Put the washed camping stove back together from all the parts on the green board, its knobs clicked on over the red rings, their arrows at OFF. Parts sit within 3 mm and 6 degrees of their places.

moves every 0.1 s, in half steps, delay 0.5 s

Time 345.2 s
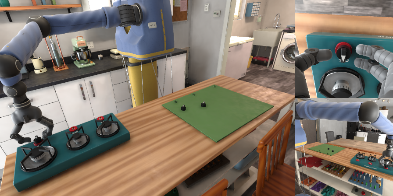C528 R360629400497600497584504553045t500465659i515533660m485533660e346510506

hold
R501486503
R501468503501500498500
R510450507504500497500
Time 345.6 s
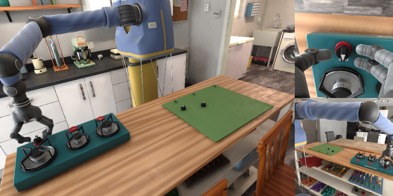C528 R360628400497600497584504553045t500465659i515533660m485533660e346510506

R521438516
R547446531504500497500
R572470549504496497500
R589490559504492497500
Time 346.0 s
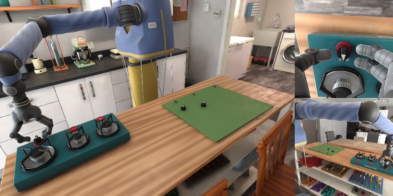C528 R360627400497600497584504553045t500465659i515533660m485533660e346510506

R595496562503488499500
R596498560503484499500e498508510
R596498560501480498500
R596498558501478498500
